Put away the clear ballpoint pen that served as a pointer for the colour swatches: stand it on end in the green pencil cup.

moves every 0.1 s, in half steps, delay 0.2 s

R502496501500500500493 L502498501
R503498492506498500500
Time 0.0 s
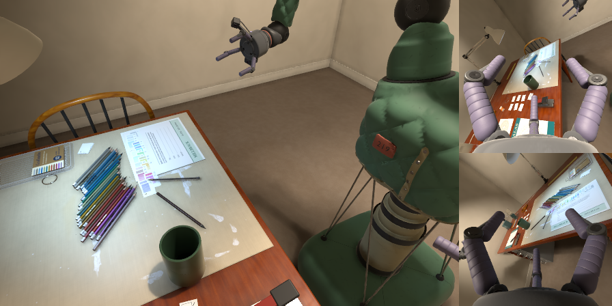C539 R495579466432507427432529567102e566493504 L560553305434507575575509565102e642484301

R503502480513496498486
R503508461525494496500
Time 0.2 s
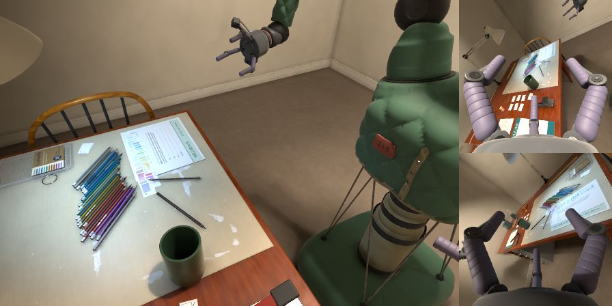C539 R495579466432507427432529567102e566493504 L560553305434507575575509565102e642484301

R503512446534492494479
R505514436542490493500
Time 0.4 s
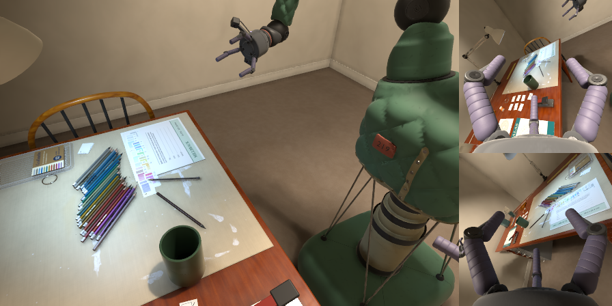C539 R495580464433511427431526567101e566492503 L560554305434507575575509565102e642484301

R507516430544488494489
R505518428544488494500
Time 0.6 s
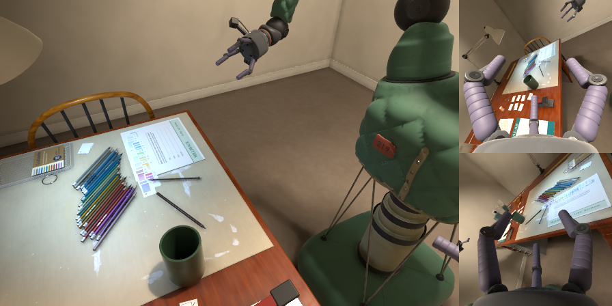C539 R496581459435520427430520568081e567489500 L560554305434507575575509565102e642484301

R506518426542486493491
R504520425542486493500
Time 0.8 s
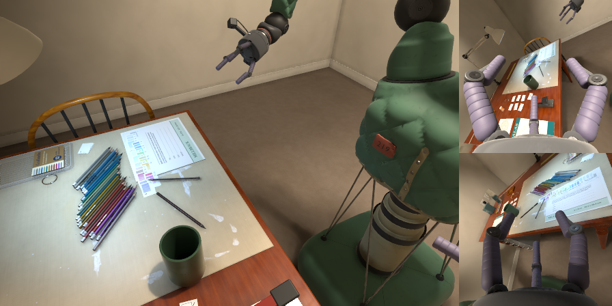C539 R496583452438531428427512568073e568484496 L560554305434507575575509565102e642484301

R504520425542486493492
R503520421542486495500
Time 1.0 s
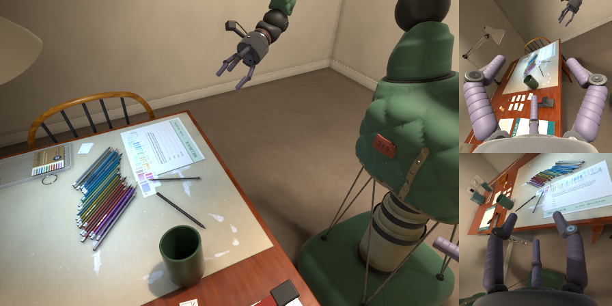C539 R496585447441539430426507566067e568481492 L560554305434507575575509565102e642484301

R501520420544486496492
R501522420543484498500
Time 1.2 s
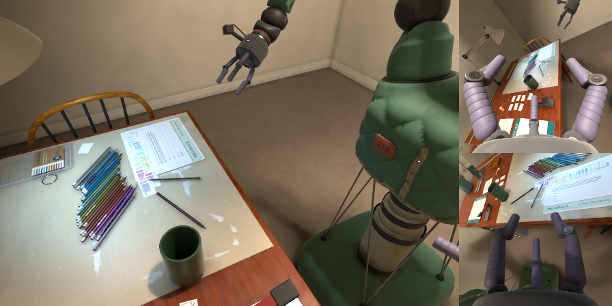C539 R496587439446552434422498563059e569478488 L560554305434507575575509565102e642484301

R499522422541484497492
R497524421541484497500 L502496501
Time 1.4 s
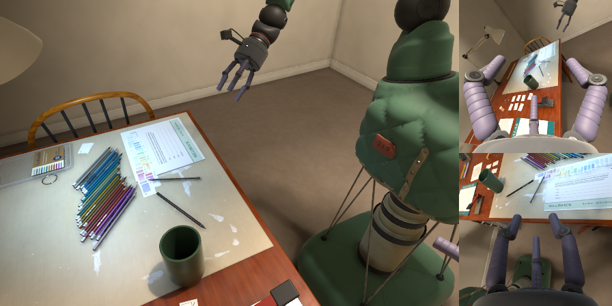C539 R496589431449561439419491558052e568477483 L560554305434507575575509565102e642484301

R495526420541484497491
R495528420543484498500
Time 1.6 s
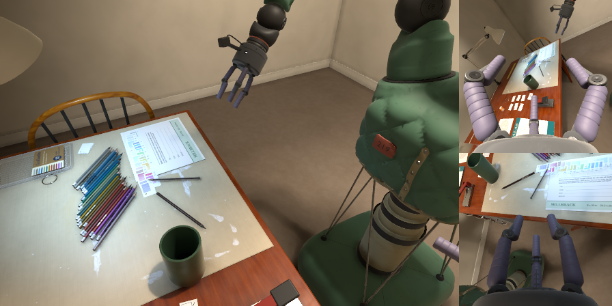C539 R496592424453569445416484553045e567476479 L560554305434507575575509565102e642484301

R494528424542482499492
R491528425540482501500
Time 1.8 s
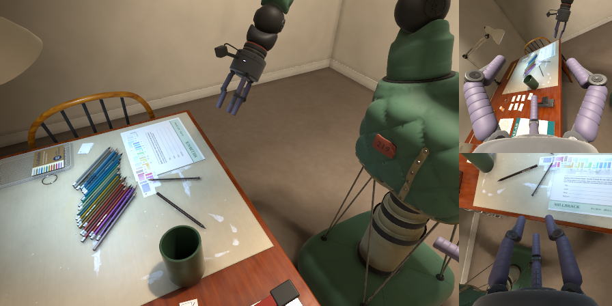C539 R495595417456576452414479546037e566476473 L560554305434507575575509565102e642484301

R488530429540482501500
R484532434539482503500
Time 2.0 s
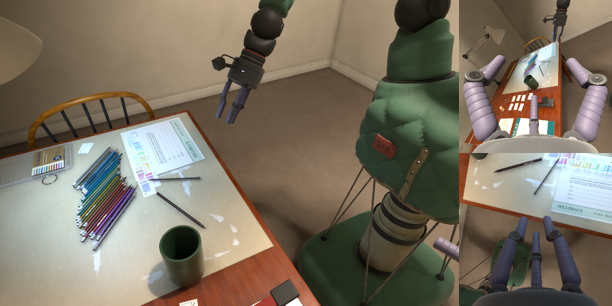C539 R494597410459582460411474538031e564478467 L560554305434507575575509565102e642484301

R481534439541482503500
R474536447540482505500
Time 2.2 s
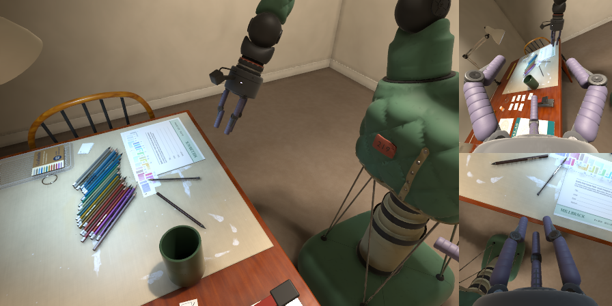C539 R493600404461586468409469529031e562481461 L560553305434507575575509565102e642484301

R469538454540480507500
R465538465537482510500
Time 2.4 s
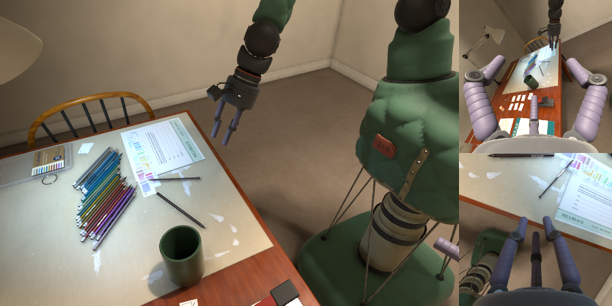C539 R492603399461589475409466522031e559484454 L560554305434507575575509565102e642484301

R466536476532484511500
R471530486527488509500
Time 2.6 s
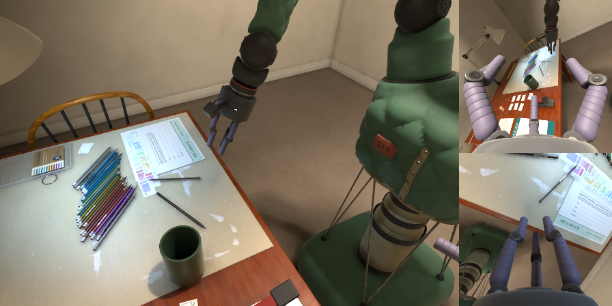C539 R488607394461591486408462510031e555487447 L560554305434507575575509565102e642484301

R479520495519490506500
R487510500
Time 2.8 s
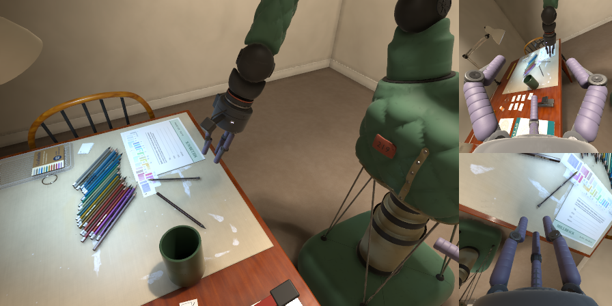C539 R485611392458591493409458501031e553492442 L560554305434507575575509565102e642484302

R493502502503498503500
hold
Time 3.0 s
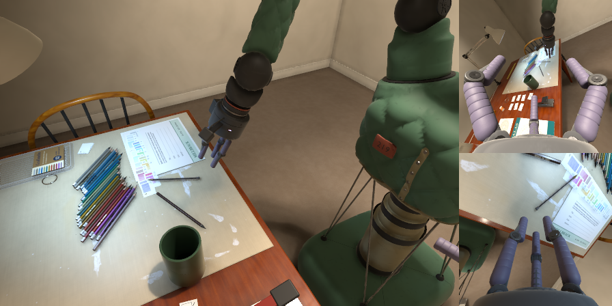C539 R483613391457590497410457496031e551495439 L560554305434507575575509565102e642484302

hold
hold
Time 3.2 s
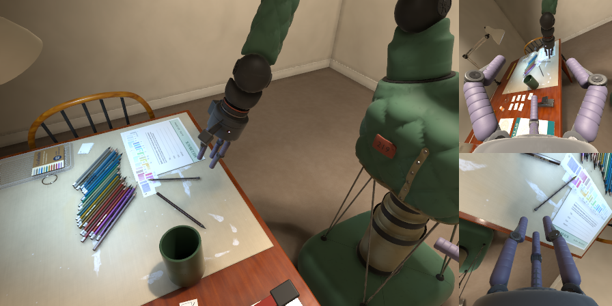C539 R483613391457590498410457495031e550495438 L560554305434507575575509565102e642484302

R501498503500500500500
hold
R495506503
R482516502
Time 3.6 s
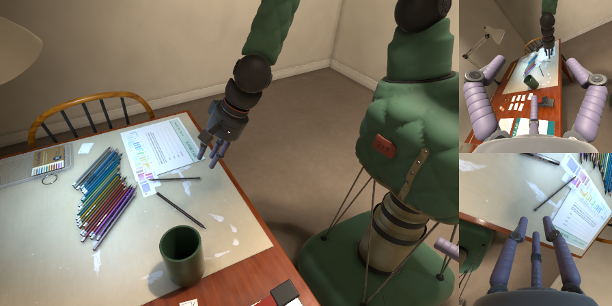C539 R483613391456590498410456496031e550496438 L560554305434507575575509565102e642484301

R468530502
R459538503
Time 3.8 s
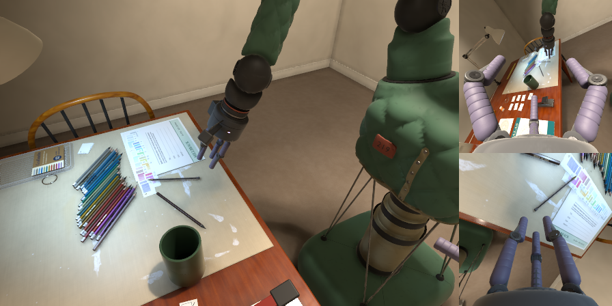C539 R482614391456590498410456496031e550496438 L560554305434507575575509565102e642484301

R455540502
R454540504
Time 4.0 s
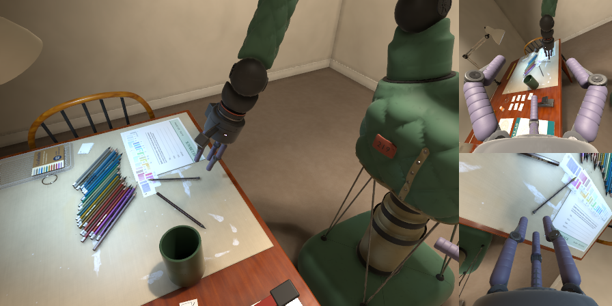C539 R480616391456590498410456496031e548498437 L560554305434507575575509565102e642484301

R461540502
R470536502
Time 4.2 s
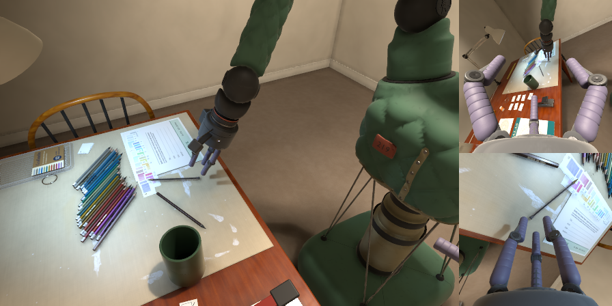C539 R476620391457590498410457496031e545502436 L560554305434507575575509565102e642484301

R478530501
R487520502499502502469
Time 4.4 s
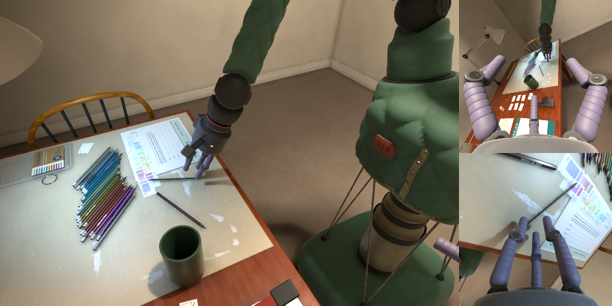C539 R472624391457590498410457496031e542506435 L560554305434507575575509565102e642484302

R493512502
R499510502
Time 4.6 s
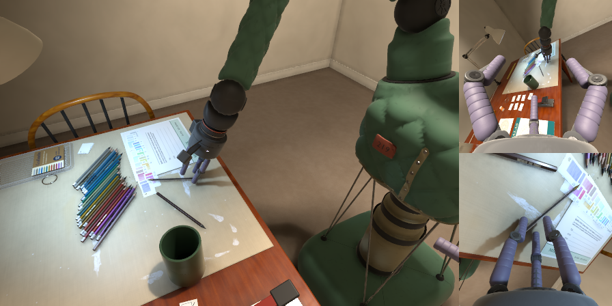C539 R470627391457590498410457496031e541509435 L560554305434507575575509565102e642484302

hold
hold
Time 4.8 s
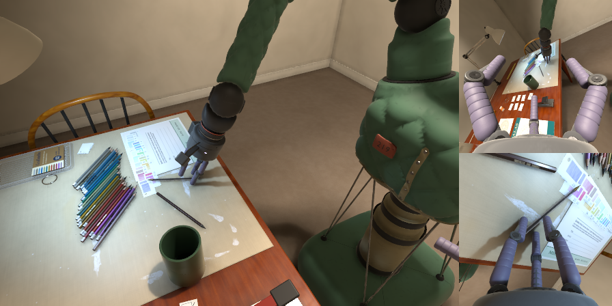C539 R469628391456590498410456496031e540510434 L560553305434507575575509565102e642484302

hold
hold
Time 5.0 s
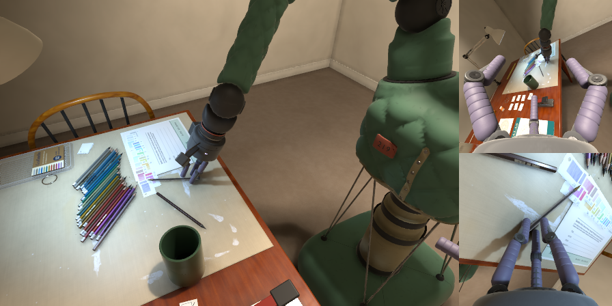C539 R469629391456590498410456496012e540511434 L560554305434507575575509565102e642484301

hold
hold
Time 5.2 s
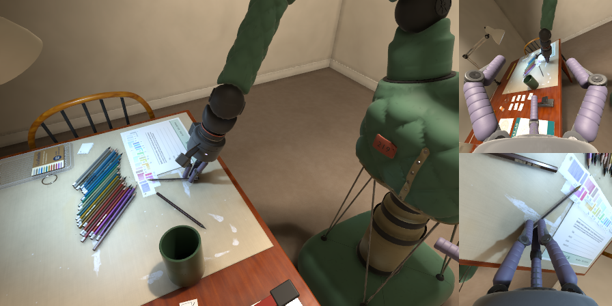C539 R469629391456590498410456496010e540511434 L560554305434507575575509565102e642484301

R501488498498502499500
R503472491494508500500
R505452472485520501500
R510440457478530501500
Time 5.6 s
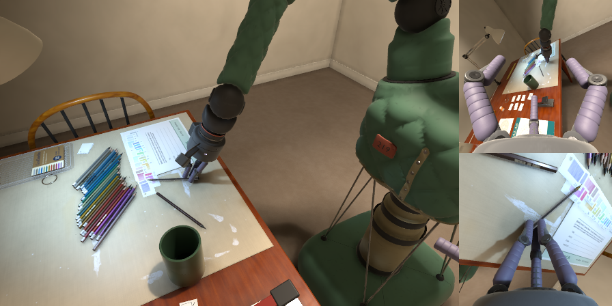C539 R469629391456590498410456497010e540511434 L560554305434507575575509565102e642484301

R512442445474534502500e525482481
R512446441472536501500
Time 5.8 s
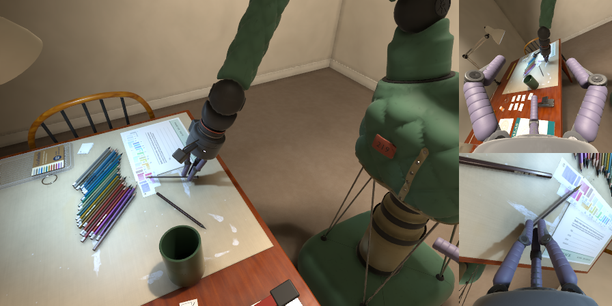C539 R469624388456590496410456505010e541509434 L560554305434507575575509565102e642484301

R510450438468536500500
R511450436469536498500
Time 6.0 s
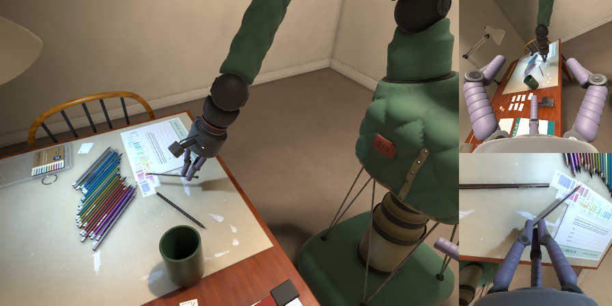C539 R470619383455589494412456518010e544506432 L560553305434507575575509565102e642484302

R512450434467534497500
R512450432468534495500
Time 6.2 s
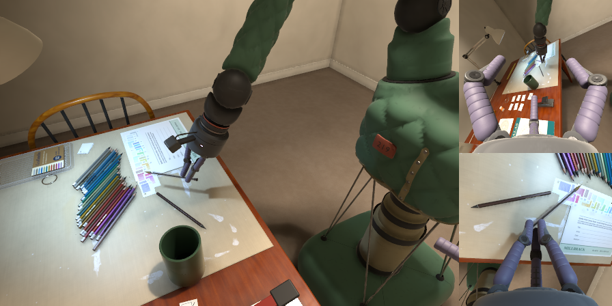C539 R471616379454588492414458529010e546505431 L560554305434507575575509565102e642484302

R513450430468534495500
R513450430468534495500
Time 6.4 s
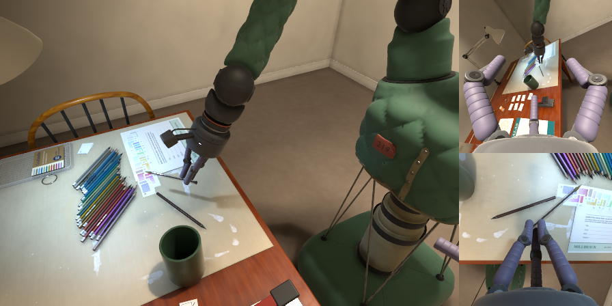C539 R472611371454588488419463545010e548503429 L560554305434507575575509565102e642484302

R511448430468532495500
R511448430466532493500
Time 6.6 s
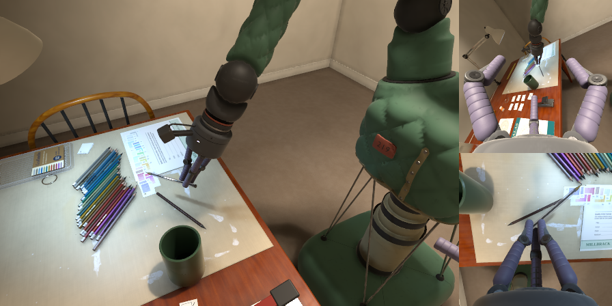C539 R473607365453587484424469557010e549502427 L560554305434507575575509565102e642484302

R510450432466532493500
R510452432467532491500
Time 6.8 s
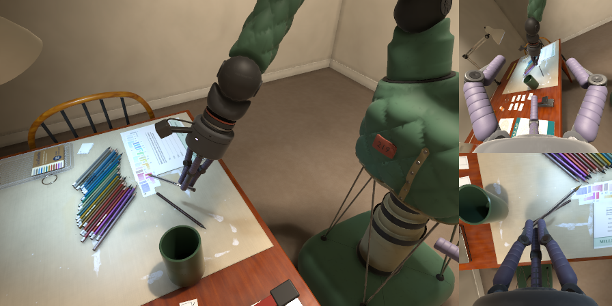C539 R474603360453586481428475565010e551501425 L560554305434507575575509565102e642484302

R510452434467532491500
R509452436467532491500
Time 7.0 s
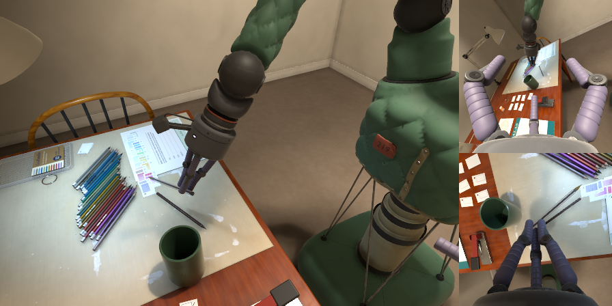C539 R475598352453585476436486576010e552500423 L560554305434507575575509565102e642484302

R508454439466532489500
R507456441466532489500
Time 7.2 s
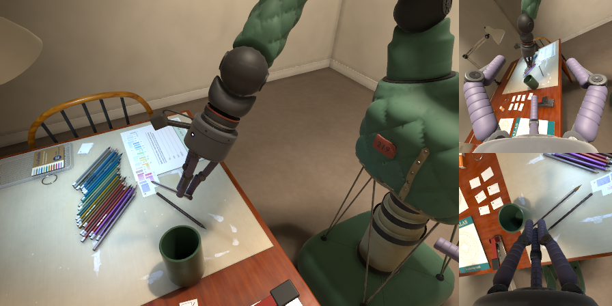C539 R475594346453584473444495583010e553499421 L560554305434507575575509565102e642484302

R506456445466530489500
R505458447468530487500
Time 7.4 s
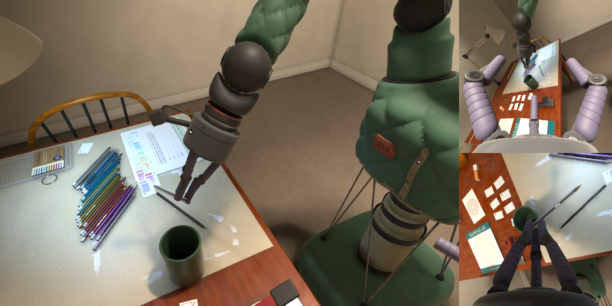C539 R476591341452583470450503587010e554499419 L560554305434507575575509565102e642484302

R505462449469530485500
R501464452469532485500
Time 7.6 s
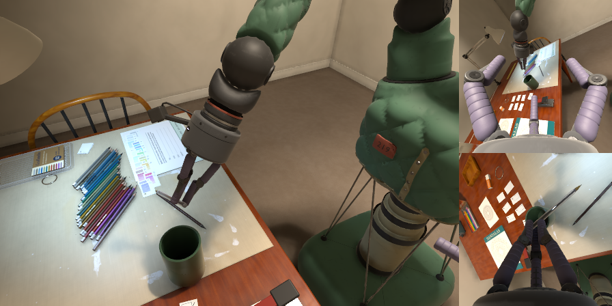C539 R476588336452581466459514590010e555499418 L560554305434507575575509565102e642484302

R499466458469532485500
R498466461469532485500
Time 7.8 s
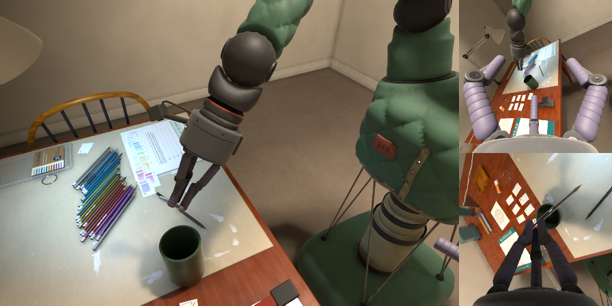C539 R477584331453580463469524592010e556499416 L560554305434507575575509565102e642484302

R496472467470532483500
R496474469470530483500
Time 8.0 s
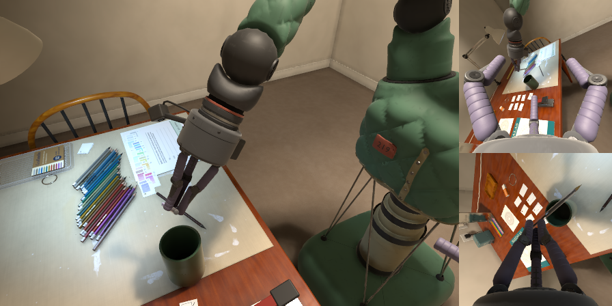C539 R476581326452578460482536591010e556499415 L560554305434507575575509565102e642484302

R494478473470530483500
R493478477470532482500
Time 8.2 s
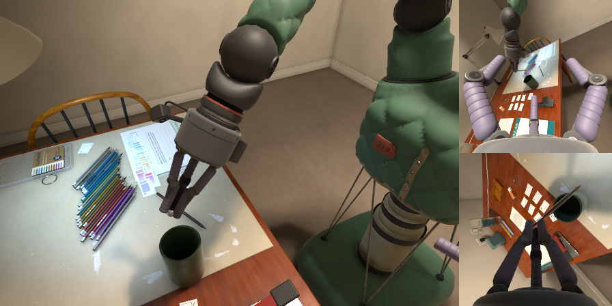C539 R476579323452577457493545589010e556500413 L560554305434507575575509565102e642484302

R491484482471532480500e498522489
R490486486473532480500
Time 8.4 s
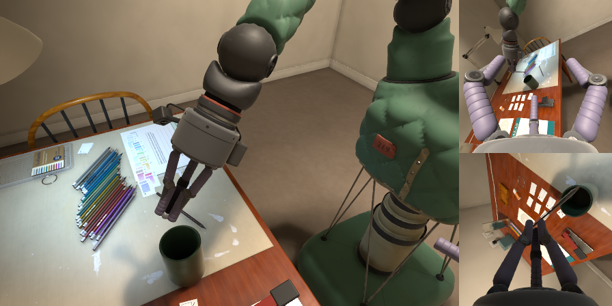C539 R475577320452575455504553585010e556500412 L560554305434507575575509565102e642484302

R488490492477528482500
R489492496480524485500
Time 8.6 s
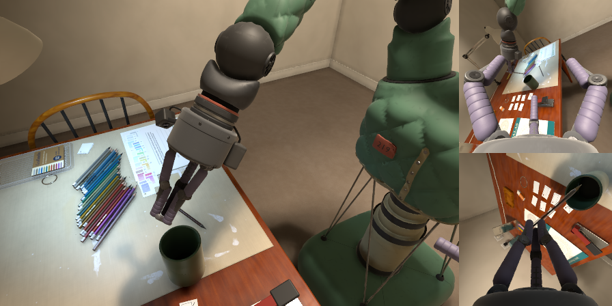C539 R474576318452574453516560579010e556502412 L560554305434507575575509565102e642484302

R492496499485518489500
R496496501490512492500
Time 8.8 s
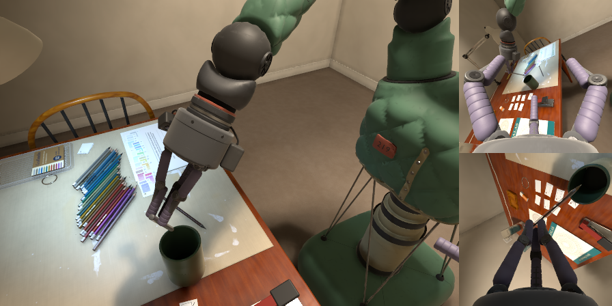C539 R473575317452574452526564572010e556503411 L560554305434507575575509565102e642484302

R499496502
hold
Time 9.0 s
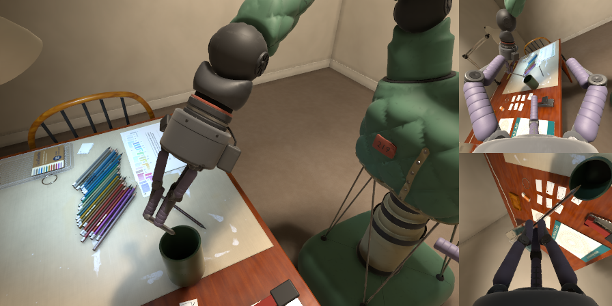C539 R472575317452573451532566568010e556504411 L560554305434507575575509565102e642484302

hold
hold
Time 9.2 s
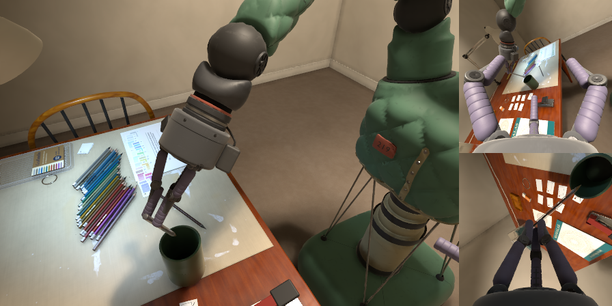C539 R472575317452573451534567566010e556504411 L560554305434507575575509565102e642484302

hold
R503496505
R502494507
hold
R503494505
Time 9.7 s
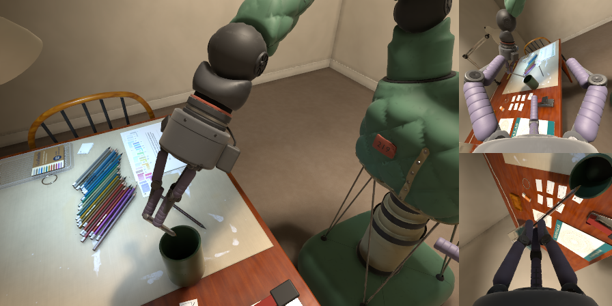C539 R472575317452573451534567567010e556504411 L560554305434507575575509565102e642484302

hold
hold
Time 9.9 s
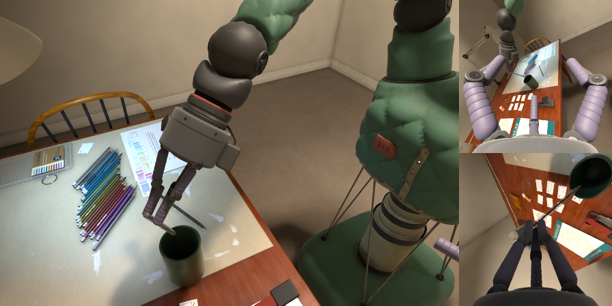C539 R472575317452573451534567567010e556504411 L560554305434507575575509565102e642484302

R503518505
R504542508
R504570514
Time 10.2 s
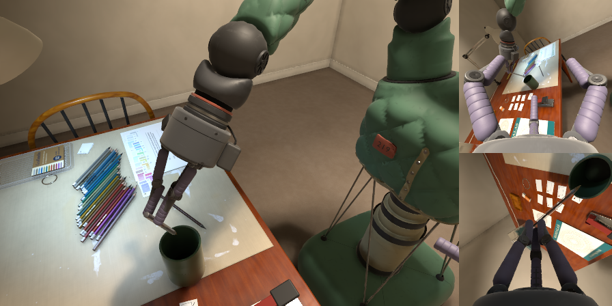C539 R473575317452573451534567567010e556504411 L560554305434507575575509565102e642484302

R505582516
R506586519
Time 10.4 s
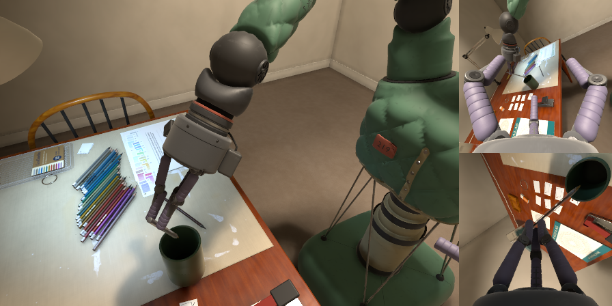C539 R473578318452573451534566567010e556505411 L560554305434507575575509565102e642484302

R506584519
R504570518
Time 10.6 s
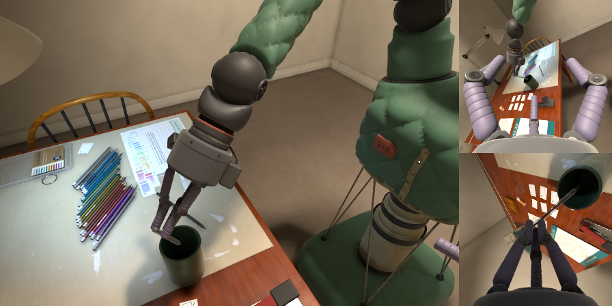C539 R473587319452573451534566567010e555508411 L560554305434507575575509565102e642484302

R505556516
R505538510
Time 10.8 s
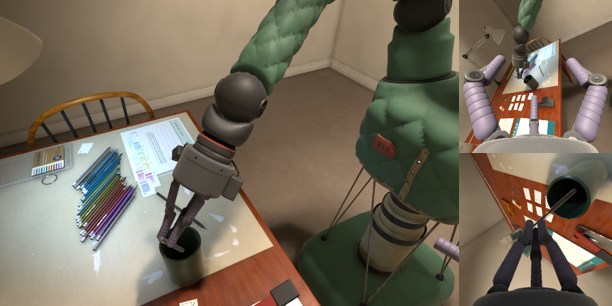C539 R473593320452573451534567567010e554512411 L560554305434507575575509565102e642484302

R503526509
R503514505
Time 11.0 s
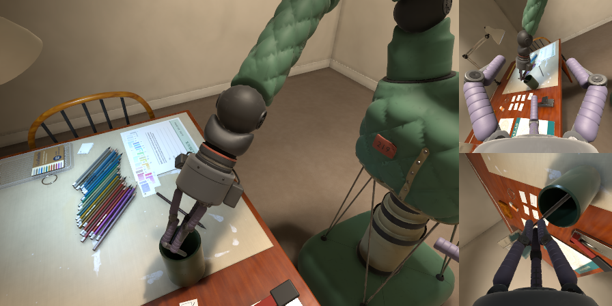C539 R474600322452573451534567567010e554515411 L560554305434507575575509565102e642484302

hold
hold
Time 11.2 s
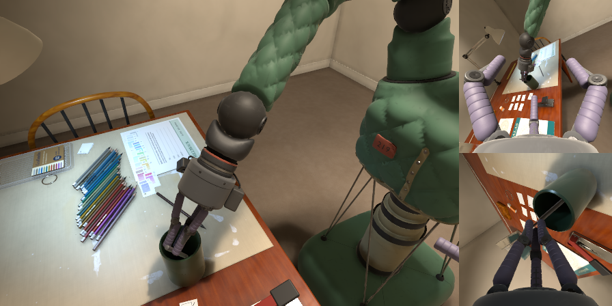C539 R474603322452573451534567567010e554517411 L560554305434507575575509565102e642484302

hold
hold
